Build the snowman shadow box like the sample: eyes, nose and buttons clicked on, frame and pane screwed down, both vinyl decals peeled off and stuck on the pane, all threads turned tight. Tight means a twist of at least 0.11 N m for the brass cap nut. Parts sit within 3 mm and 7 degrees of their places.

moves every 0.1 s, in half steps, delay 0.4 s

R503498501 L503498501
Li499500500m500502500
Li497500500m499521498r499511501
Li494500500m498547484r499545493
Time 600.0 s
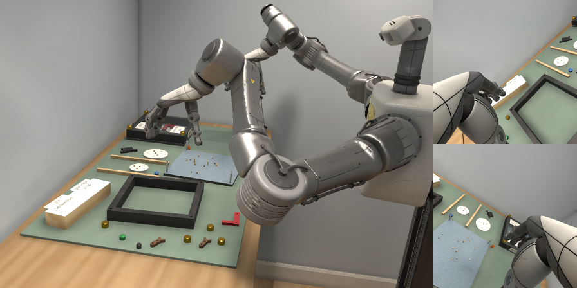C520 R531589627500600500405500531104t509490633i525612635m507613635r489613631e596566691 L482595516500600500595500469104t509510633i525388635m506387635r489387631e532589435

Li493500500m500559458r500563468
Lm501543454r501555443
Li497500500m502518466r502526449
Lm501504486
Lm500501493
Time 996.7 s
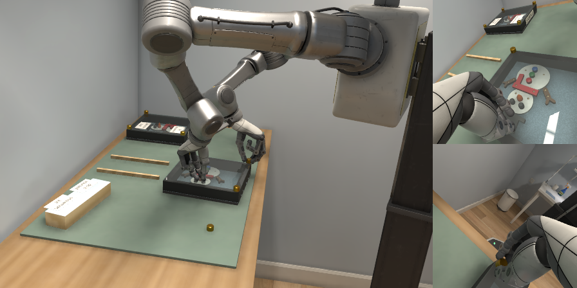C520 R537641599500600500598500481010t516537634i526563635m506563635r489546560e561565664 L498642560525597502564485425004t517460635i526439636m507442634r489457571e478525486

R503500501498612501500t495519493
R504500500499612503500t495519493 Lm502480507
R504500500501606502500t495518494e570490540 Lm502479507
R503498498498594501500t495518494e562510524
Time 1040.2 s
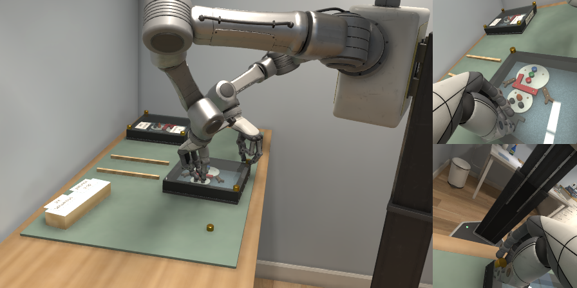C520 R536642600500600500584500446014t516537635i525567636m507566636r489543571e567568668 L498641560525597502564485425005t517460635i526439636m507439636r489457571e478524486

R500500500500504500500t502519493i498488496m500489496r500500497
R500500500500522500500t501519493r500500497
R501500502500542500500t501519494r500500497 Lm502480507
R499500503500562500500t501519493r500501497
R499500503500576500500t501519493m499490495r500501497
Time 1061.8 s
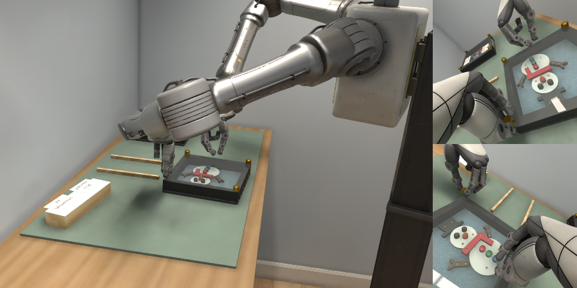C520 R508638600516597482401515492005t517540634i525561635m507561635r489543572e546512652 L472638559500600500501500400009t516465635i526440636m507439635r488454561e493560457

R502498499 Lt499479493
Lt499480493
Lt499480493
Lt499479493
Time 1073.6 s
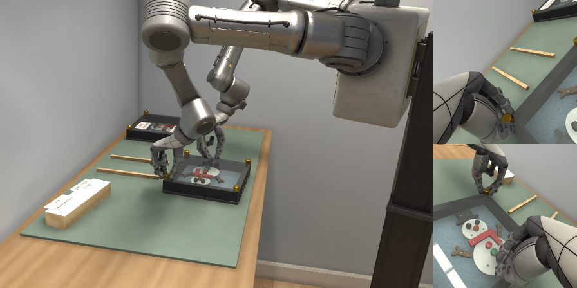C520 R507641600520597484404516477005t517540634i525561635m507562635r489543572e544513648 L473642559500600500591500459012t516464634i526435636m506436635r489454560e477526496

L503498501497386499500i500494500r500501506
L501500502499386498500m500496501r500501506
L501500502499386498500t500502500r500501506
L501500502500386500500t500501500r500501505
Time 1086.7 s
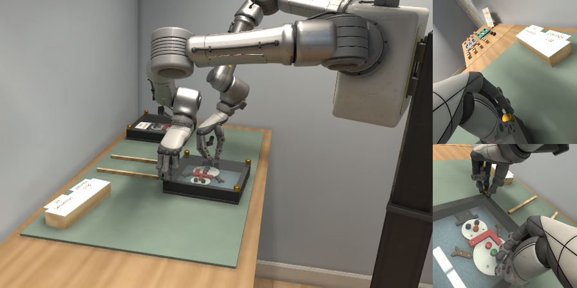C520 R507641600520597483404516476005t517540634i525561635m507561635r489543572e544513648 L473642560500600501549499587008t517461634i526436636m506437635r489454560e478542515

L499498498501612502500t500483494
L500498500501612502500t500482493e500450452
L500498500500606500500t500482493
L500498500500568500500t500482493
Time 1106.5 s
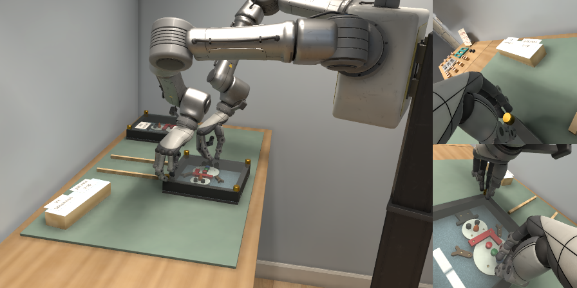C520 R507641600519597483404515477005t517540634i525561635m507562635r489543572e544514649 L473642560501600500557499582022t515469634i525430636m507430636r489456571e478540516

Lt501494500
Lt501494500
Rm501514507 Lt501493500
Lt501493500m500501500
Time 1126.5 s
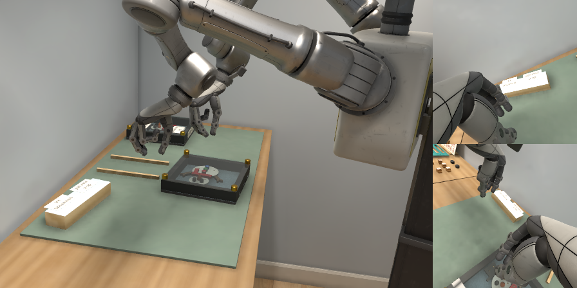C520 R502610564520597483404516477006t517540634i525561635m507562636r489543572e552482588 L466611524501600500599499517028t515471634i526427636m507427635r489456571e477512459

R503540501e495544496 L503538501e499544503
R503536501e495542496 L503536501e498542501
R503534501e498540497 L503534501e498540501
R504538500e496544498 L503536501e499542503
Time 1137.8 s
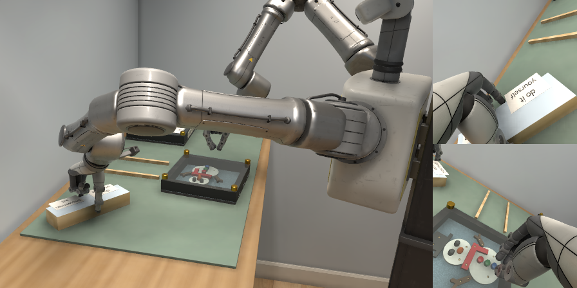C520 R509629592500600500408500538006t517540634i525561635m507562636r489543572e567507616 L425647523500600501573501432050t511495634i516403636m507453580r489456571e476553438

L504468500
L503488501
hold
hold
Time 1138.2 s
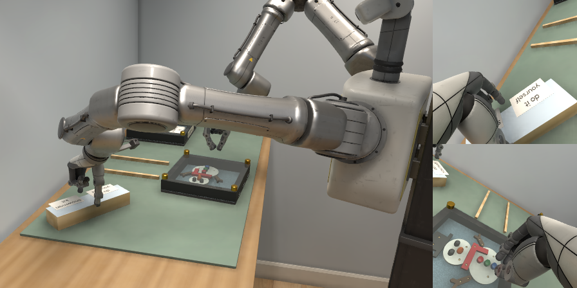C520 R509629592500600500408500538006t517540634i525561635m507562636r489543572e567507616 L425640523500600501573501432050t511495634i516403636m507453580r489456571e477549436

hold
hold
L504482502495470496500t501497500i500502500
L503466505493438492500t501494500i500506500
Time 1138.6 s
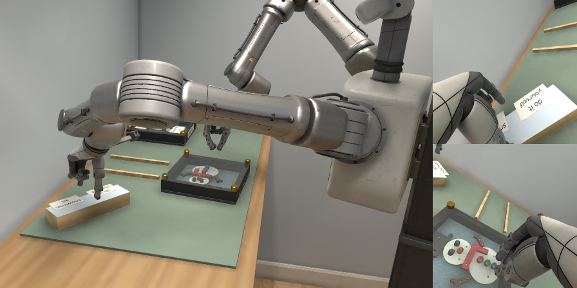C520 R509629592500600500408500538006t517540634i525561635m507562636r489543572e567507616 L425638523500600501573501432050t511495634i516403636m507453580r489456571e478549435

L503458510495426491500t502491500i500509500e497448567
L504460511494422490500t502490500i500511500
L503464512496422489500t502490500i500511500
L504470514497422488500t502491500i500511500
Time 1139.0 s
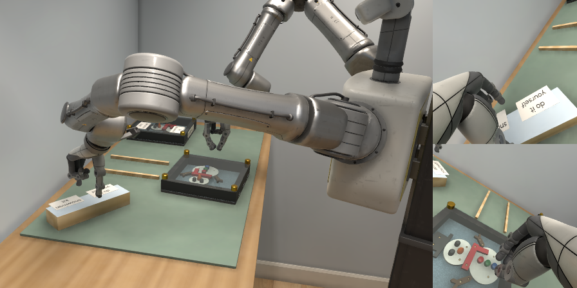C520 R508629592500600500408500538006t517540634i525561635m507562636r489543572e567507616 L425635523503600499586497450047t512492634i517406636m507453580r489456571e477543440

L505474513500422488500t501492500i499511500
L507476517502422487500t501493500i500511500
L508480518503422489500t501493500i500506499e495502568
L511482519506422490500t501491500i500506499e496504565
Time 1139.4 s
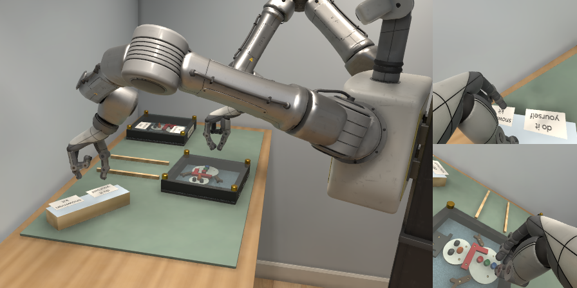C520 R509629592500600500408500538006t517540634i525561635m507562636r489543572e567507616 L425628525513599502599487506028t513481634i517419636m507453580r489456571e477536453

L511486519506422490500t500498500i501506499
L511490519508422490500t501484495i503521494m500500498r500500498
L512494521510422494500t500500501i500500501m499500500r500501500
L512496521510424494500t500499501i499496502
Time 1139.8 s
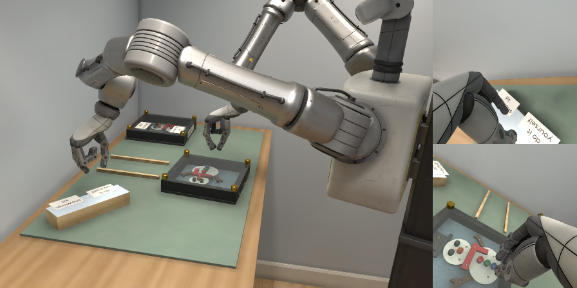C520 R509629592500600500408500538006t517540634i525561635m507562636r489543572e567507616 L427624530517597515577478560014t515472634i516429635m507453580r489456571e476536465

L514500520511424496500t499495499i500501500m500500501
L514502520512424497500t500500501i499497500r500500501
L514504520513424499500t500501500
L514506520513424502500e497516511
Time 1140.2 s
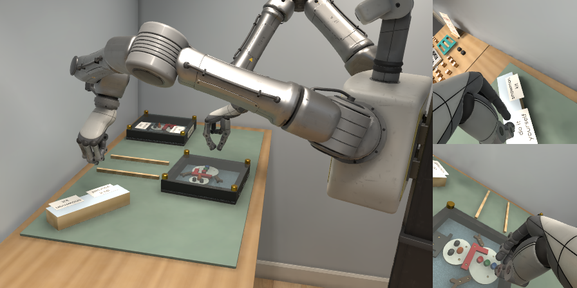C520 R509629592500600500408500538006t517540634i525561635m507562636r489543572e567507616 L429622535509595530529468590006t516467634i517436635m506453580r489457571e475539473

L516510519512422505500e497512511
L516510519512422505500e497514506
L514514520513424506500e497514506
L512514521511424507500
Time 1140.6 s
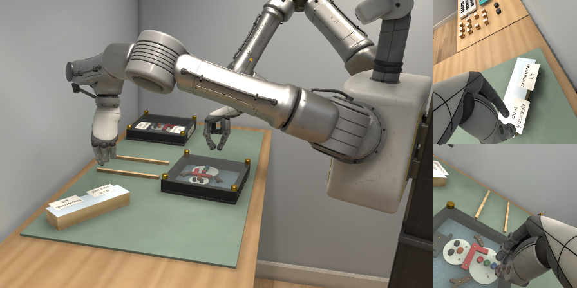C520 R509629592500600500408500538006t517540634i525561635m507562636r489543572e567507616 L430624540488591539475460588006t516466634i517434635m507453580r489457572e475543475

L513516518508424509500
L513520518506422510500
L511520519506422510500
L510522517504424511500
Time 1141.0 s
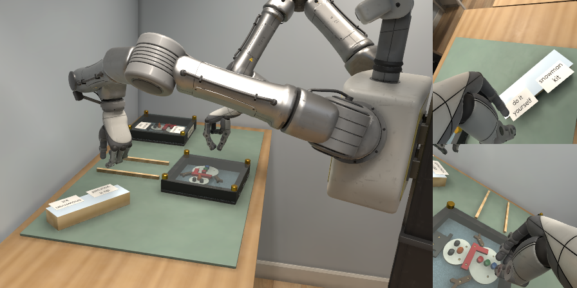C520 R509629592500600500408500538006t517540634i525561635m507562636r489543572e567507616 L432627544462587531433451556007t516467634i517433635m507453580r489457572e474544476

L510522517503424512500
L507524517500422512500
L505526516498422513500e509510555
L504528514497424511500e511514558
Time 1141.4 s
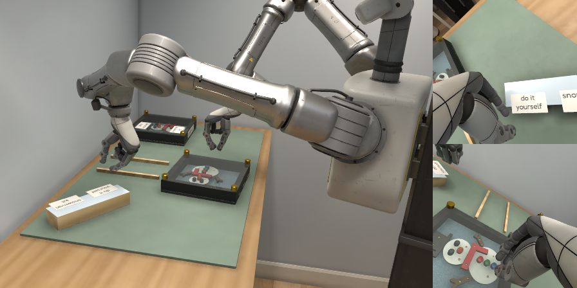C520 R509629592500600500408500538006t517540634i525561635m507562636r489543572e567507616 L433632547443582505418443508007t516467634i517433635m507453580r489457572e475545480

L501530513495424512500
L500534512494424510500
L499534510493430508500e507556547
L499530505494442506500e504558539
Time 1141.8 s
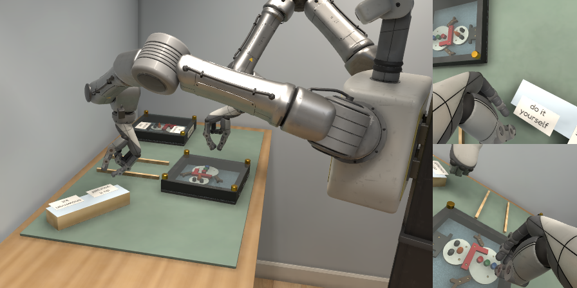C520 R509629592500600500408500538006t517540634i525561635m507562636r489543572e567507616 L433638549444577469432436463007t516467634i517433635m507453580r489457572e477546490

L501516502498468504500e503536521
L502502499499490503500
hold
hold
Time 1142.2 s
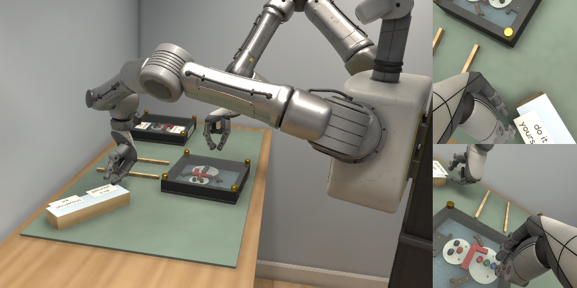C520 R509629592500600500408500538006t517540634i525561635m507562636r489543572e567507616 L433645550464571440463430439007t516467634i517433635m507453580r489457572e478555501

hold
hold
L502500499
L502500496
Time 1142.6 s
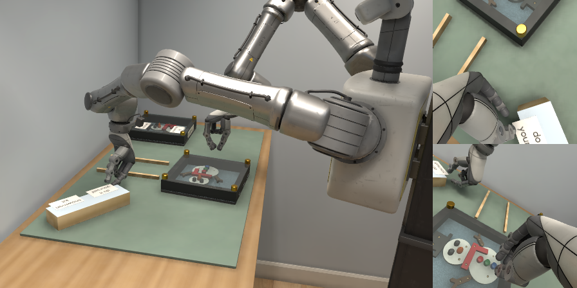C520 R509629592500600500408500538006t517540634i525561635m507562636r489543572e567507616 L433646550466571438467429438007t516467634i517433635m507453580r489457572e478556501

hold
hold
L502498499
hold
L501498495
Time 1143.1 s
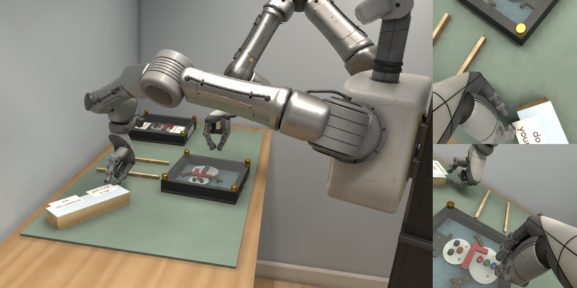C520 R509629592500600500408500538006t517540634i525561635m507562636r489543572e567507616 L433646550466571438467429438007t516467634i517433635m507453580r489457572e478556501

L500498484
L500498477
L501498478
L499498482
L499498487
hold
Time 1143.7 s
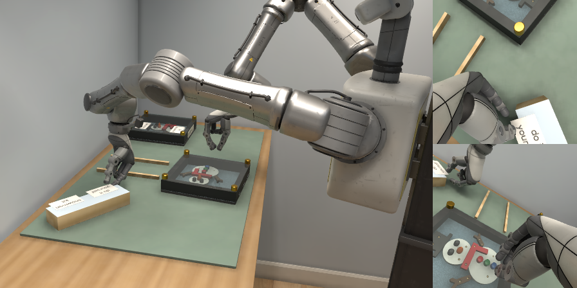C520 R509629592500600500408500538006t517540634i525561635m507562636r489543572e567507616 L433646548466571438467429438007t516467634i517433635m507453580r489457572e477555499

hold
hold
hold
hold
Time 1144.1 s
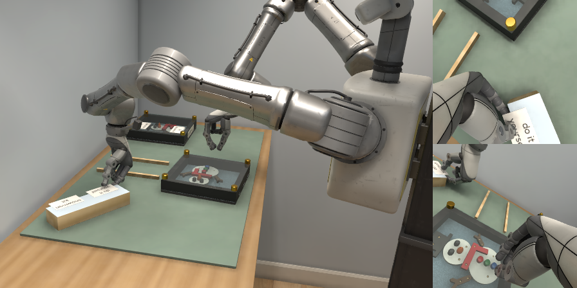C520 R509629592500600500408500538006t517540634i525561635m507562636r489543572e567507616 L432646545466571438467429438007t516467634i517433635m507453580r489457572e477554496

L503496498
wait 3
Lt500497500i500501500
Lt500496501i500503501
hold
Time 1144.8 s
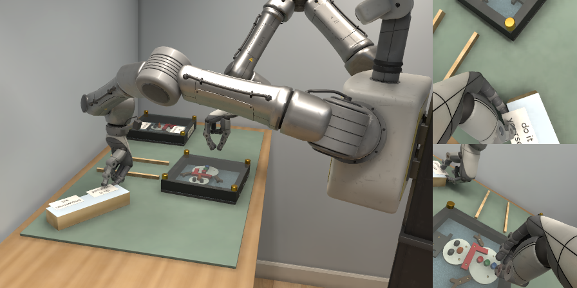C520 R509629592500600500408500538006t517540634i525561635m507562636r489543572e567507616 L432646545466571438467429438007t516467634i517433635m507453580r489457572e477554496

Lt501496500i501504500
Lt501494500i501506500
Lt501494500i501506500
Lt500499500i500506500
Lt501497499
Lt501492497i501508497m500500499r500499499
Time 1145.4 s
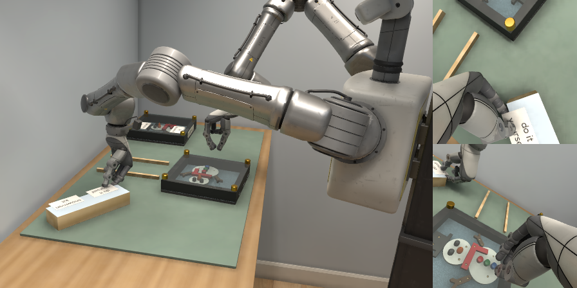C520 R509629592500600500408500538006t517540634i525561635m507562636r489543572e567507616 L432646545466571438467429438001t516462635i517437636m507453580r489457572e477554496

Lt502488496i502509496m500500496r500500497
Lt501488496
Lt501489497i501506498m500500496r500500497
Lt501490497m500500497r500500497
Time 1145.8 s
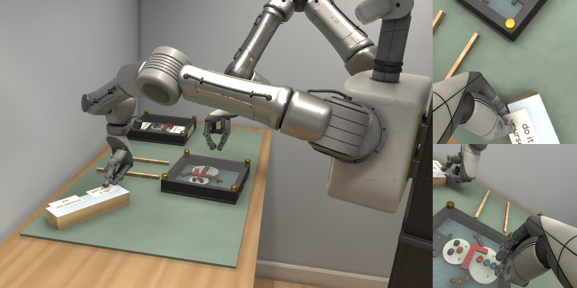C520 R509629592500600500408500538006t517540634i525561635m507562636r489543572e567507616 L433646545466571438467429438000t517461635i517440637m507453580r489457572e477554496

Lt501490497m500500497r500500497
Lt501490497m500500497r500500497
L502500499t501490497m500500497r500499497
L502496499
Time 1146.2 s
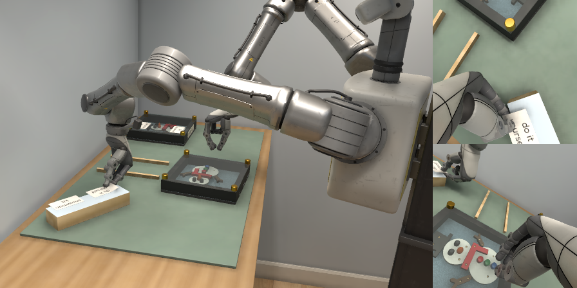C520 R509629592500600500408500538006t517540634i525561635m507562636r489543572e567507616 L432646545466571438467429438000t517459634i518444635m507453575r489457568e477554496

L502494499t501490497m500500497r500499497
L501492497t501489497r500499497
L501488497
L501486497t501490497m500499498r500499498
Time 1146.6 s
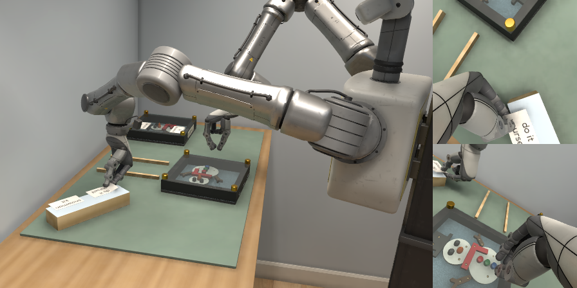C520 R509629592500600500408500538006t517540634i525561635m507562636r489543572e567507616 L432645545466571438467429438000t517459634i518444635m507453572r489456564e477554496

L501486497t501491497r500498499
L501486497t501491497m500499499
L501486497t501491497
L501486497t501491497
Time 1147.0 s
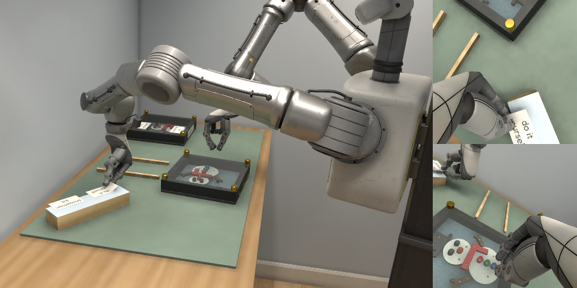C520 R509629592500600500408500538006t517540634i525561635m507562636r489543572e567507616 L432644544466571438467429438000t517457634i518444635m507453569r489455561e477552495

L500484496
L500482496
L499482494
L499480494
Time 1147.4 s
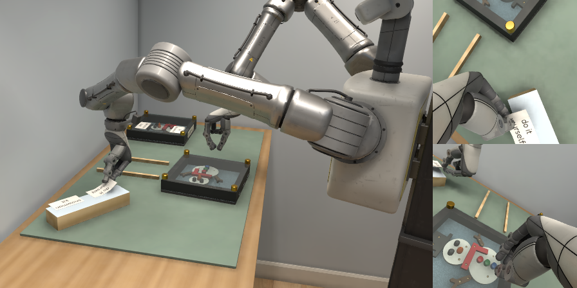C520 R509629592500600500408500538006t517540634i525561635m507562636r489543572e567507616 L432641544466571438467429437000t517456634i518444635m507452568r489453560e477551495

L497476495
L498474497
L501472497
L502466496
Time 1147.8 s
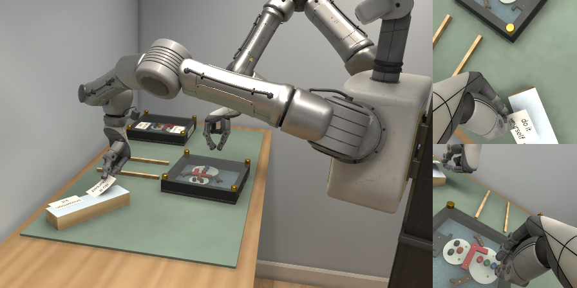C520 R509629592500600500408500538006t517540634i525561635m507562636r489543572e567507616 L431638543466571438467429438000t517456634i518444635m507452568r489453560e477549493

L503470498
hold
L502496499
hold
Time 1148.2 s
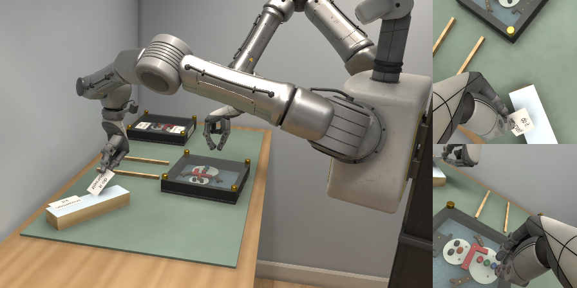C520 R509629592500600500408500538006t517540634i525561635m507562636r489543572e567507616 L430632542466571438467429437000t517456634i518444635m507452568r489453560e477545492

hold
R504498527500506500500e515518538 L522492501500506500500
R505498560500512500500e538534573 L543486507499510498500
R507500588500518500500e554550593 L563486517499516498500
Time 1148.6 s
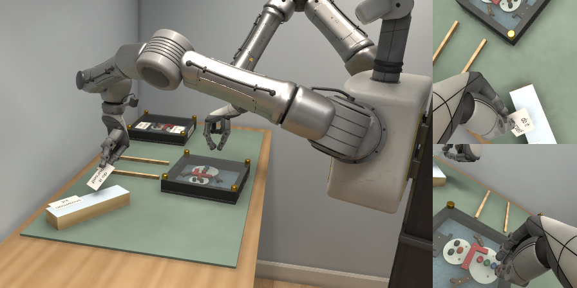C520 R509629592500600500408500538006t517540634i525561635m507562636r489543572e567507616 L430629542466571438467429438000t517456634i518444635m507452568r489453560e478544492

R508500604500524500500e565558596 L579490521497524499500
R509500611500526500500e564550578 L597494520497532499500
R507498607501526502500e552534553 L612496521498538497500
R504496590501522502500e543532542 L619496521498544497500
